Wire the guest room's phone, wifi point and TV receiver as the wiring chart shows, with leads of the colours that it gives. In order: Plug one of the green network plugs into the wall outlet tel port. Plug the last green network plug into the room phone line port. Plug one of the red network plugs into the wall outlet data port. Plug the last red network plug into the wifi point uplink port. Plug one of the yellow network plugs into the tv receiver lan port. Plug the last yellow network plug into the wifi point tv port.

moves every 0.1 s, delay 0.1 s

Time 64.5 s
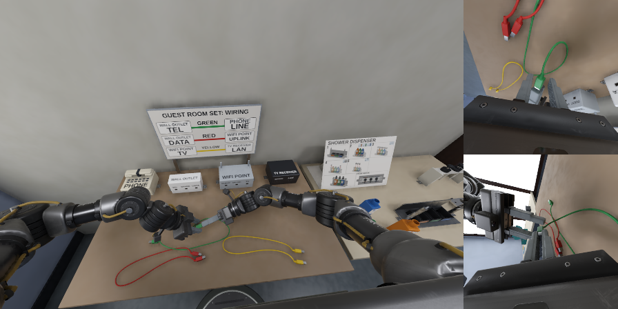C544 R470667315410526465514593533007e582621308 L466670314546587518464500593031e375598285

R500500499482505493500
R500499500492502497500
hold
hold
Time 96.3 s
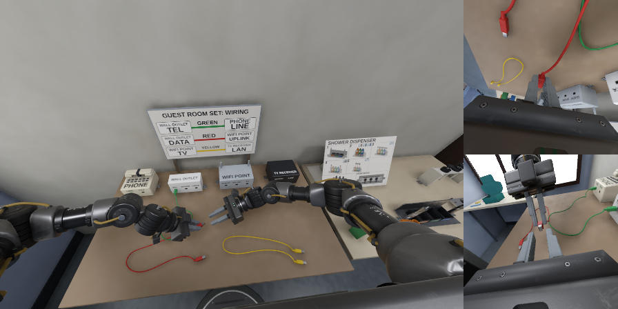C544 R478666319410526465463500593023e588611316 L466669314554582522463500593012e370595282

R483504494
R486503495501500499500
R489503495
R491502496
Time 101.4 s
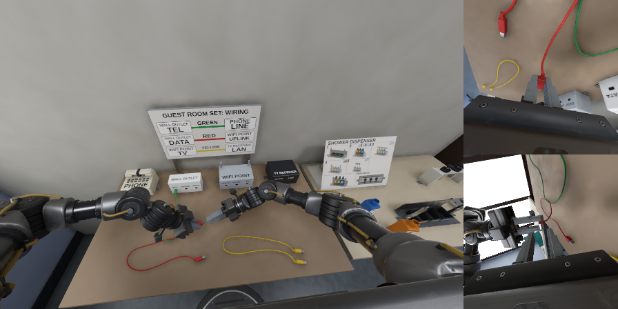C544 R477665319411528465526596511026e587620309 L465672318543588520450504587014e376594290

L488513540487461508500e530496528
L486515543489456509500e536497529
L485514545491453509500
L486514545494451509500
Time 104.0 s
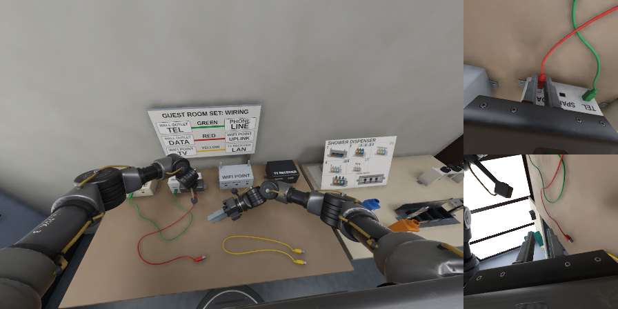C544 R477665319411528465526596511026e587619309 L451685365497597526401500490014e410594310

L499500509
L499500511
L499500511
L499500512
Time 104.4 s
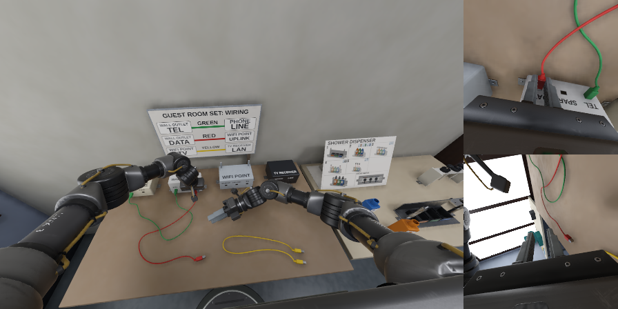C544 R477665319411528465526596511026e587619309 L451685368497597525401500490014e413593312

L499500511
L499500509
L499500508
L500500503
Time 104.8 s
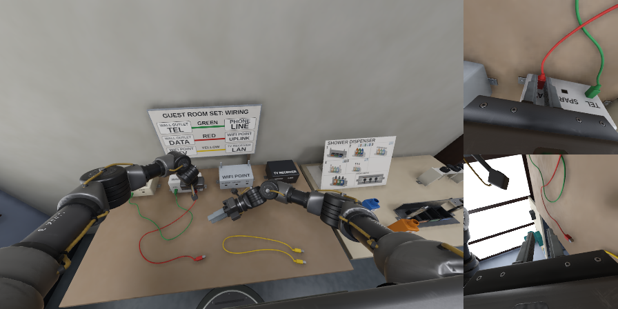C544 R477665319411528465526596511026e587619310 L451685368497597524400500490014e413593312

L500500499
L500500498
hold
hold
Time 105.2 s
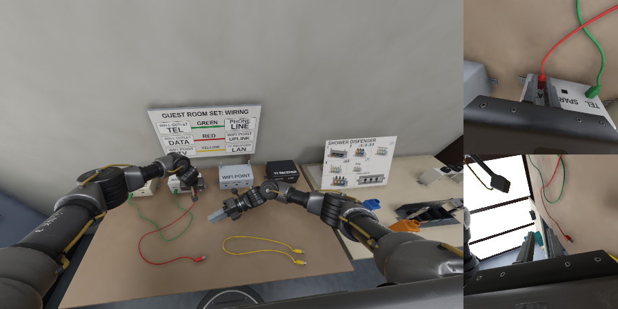C544 R477665318411528465526596510026e587619308 L451685367497597526401500490014e412594310

hold
hold
L500499498500500500514
hold
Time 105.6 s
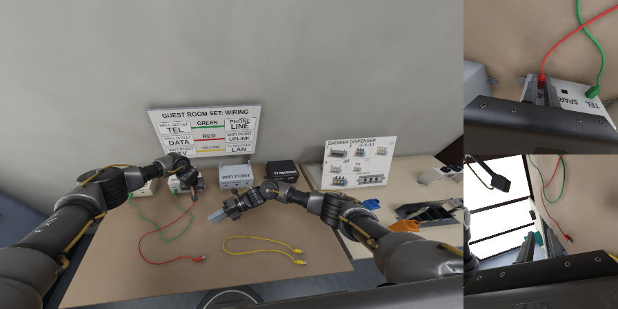C544 R477665318411528465526596510026e587619308 L451685367497596526401500490014e412594310

hold
hold
hold
hold
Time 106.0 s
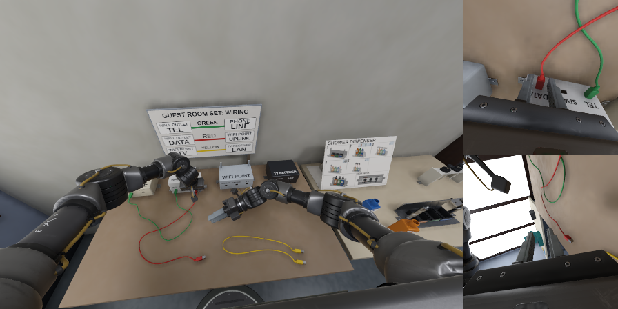C544 R477665319411528465526596511026e587619309 L451685367497596526401500490028e411594311

R504499501 L500496498
R512496502 L501487494
R523493504 L503481487499508502500
R534490506 L506481479497523507500
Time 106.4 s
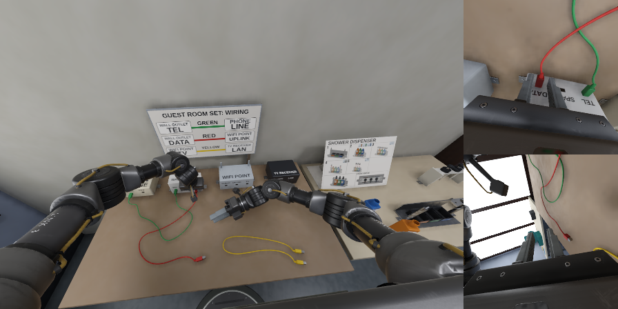C544 R482664319411528465526596511026e591618308 L452681364497597526400499493028e409592310

R544487508 L507488474495537511500e497483506
R551485509 L508495471494546514500e503485507
R550485509 L509499470493550514500e506486507
R545486509 L509500470493551514500e509487507
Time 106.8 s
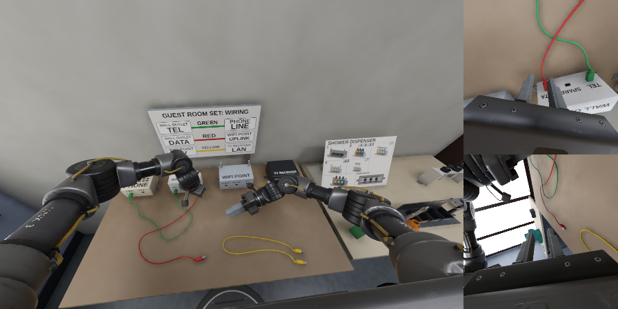C544 R501658323411528465526596511026e606611307 L455677353494598521416484552028e409586313

R534489507 L508500471492551513500e510488507
R523493504 L508500471492551512500e511489507
R514496502 L507500470491551511500e512489507
L508500470491550510500
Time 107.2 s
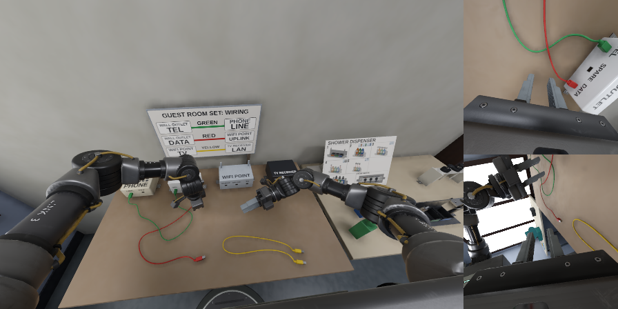C544 R512655326411528465526596511026e614607306 L458677340491598516477483596028e413581316

R501499500 L508500471490551510500
L508500470490551509500
L509500470489552509500
L508500471489551508500e519492505
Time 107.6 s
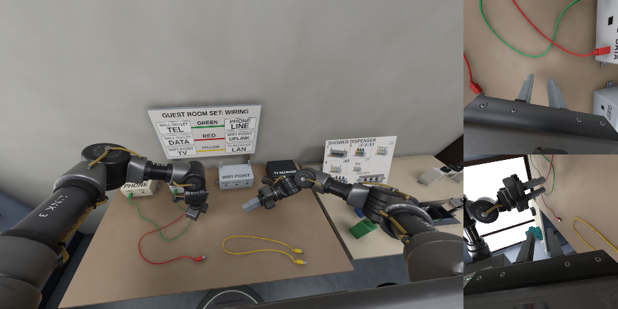C544 R513654326411528465526596511026e614606306 L462677328487599510549498587028e419578318

L508500470488552507500e521490505
L508499471488551506500
L509499471487551505500
L509500470487551505500
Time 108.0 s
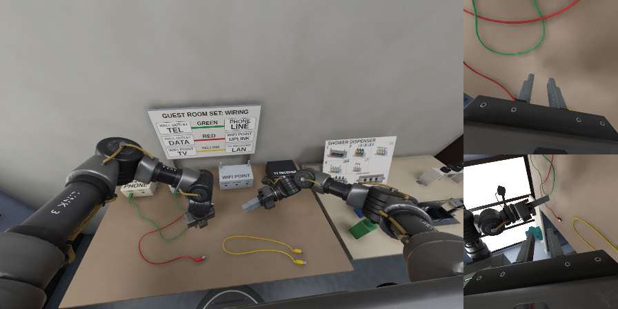C544 R513655326411528465526596511026e613607306 L466677316483598504594515530028e428575320

L508500470486551504500
L508500470486551503500
L509499471485551502500e524495501
L509499470485552502500e526494501
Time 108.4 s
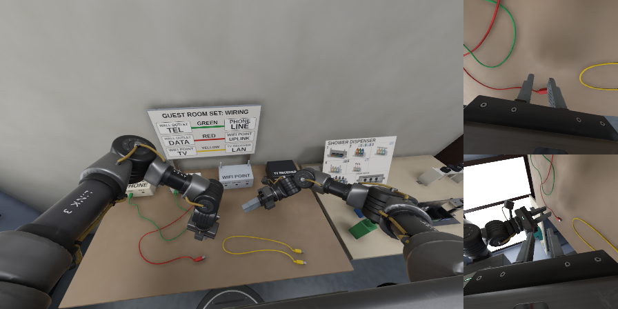C544 R513655326411528465526596511026e614607306 L469677304479598498588518456028e437574320

L508499472485549501500
L507500473486545500500
L506503478488538500500
L504508484491527500500
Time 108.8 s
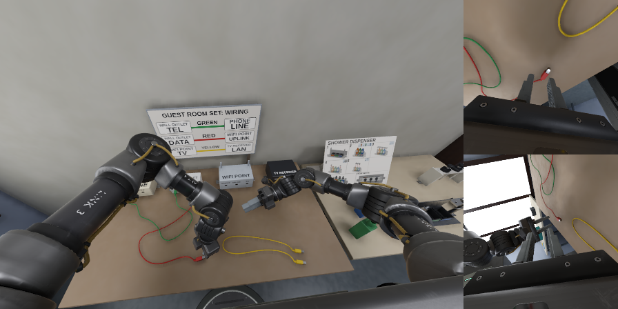C544 R512655326411528465526596511026e613607306 L472677293476597494543505410028e447573320

L503511491494515500500
L501510496497506500500
L500507499e495511498
L500505499500500499500e492512498
